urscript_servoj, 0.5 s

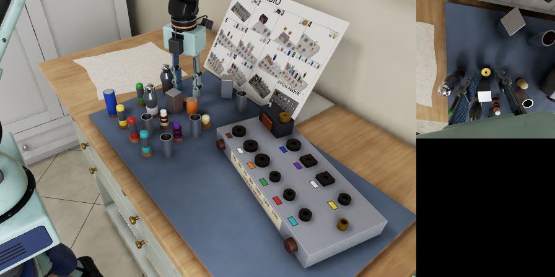R joints -28 41 -13 89 11 52 -13, 550 181 72, 0 0 -100, 41 -91 0, 45. Torso joints 417. Base. Camera 117 -523 600, 44 61 -66, 81 -59 0
servoj([-0.4940, 0.7098, -0.2312, 1.5524, 0.1920, 0.9030, -0.2220])
rq_move(171)
set_torso([0.417])
set_base([0.000, 0.000, 0.0000])

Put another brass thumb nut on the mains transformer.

servoj([-0.4891, 0.7297, -0.2255, 1.5605, 0.1964, 0.8736, -0.2248])
set_base([0.000, 0.000, -0.0001])
